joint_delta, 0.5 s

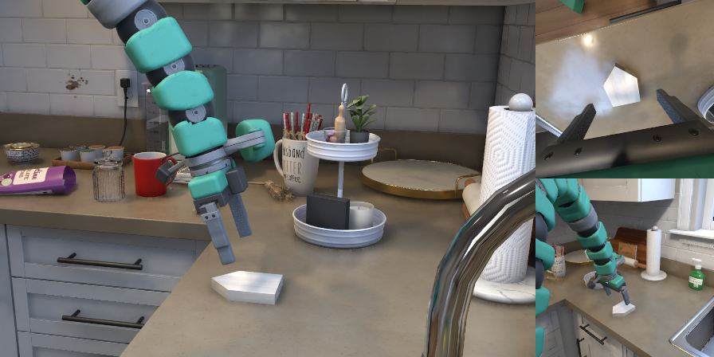R joints 19 12 -9 27 9 7 30, 575 -173 81, 24 -22 -95, 70 71 1, 106. Torso joints 418. Camera 108 -942 424, 55 80 -26, 83 -56 1

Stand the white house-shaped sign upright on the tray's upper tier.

R507508497500499493501500
